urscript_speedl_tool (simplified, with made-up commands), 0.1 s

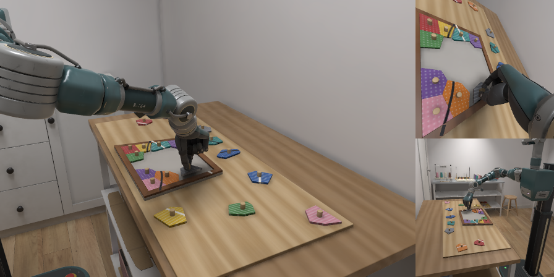R -58 407 822, -1 100 0, 27 1 96, 0, tips 15 37 124, 16 60 125, 6 44 70, -10 40 63, -21 39 56. Base. Camera 460, 0 38 93, 100 1 0

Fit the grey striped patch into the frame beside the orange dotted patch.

speedl(in_tool([0.003, -0.010, 0.010, -0.03, -0.02, 0.04]), a=5)
rq_move(255)
set_thumb([0.000, 0.000, 0.000])
set_index([0.000, 0.000, 0.000])
set_middle([0.000, 0.000, 0.000])
set_ring([0.000, 0.000, 0.000])
set_little([0.000, 0.000, 0.000])
set_base([0.000, 0.000, 0.00])
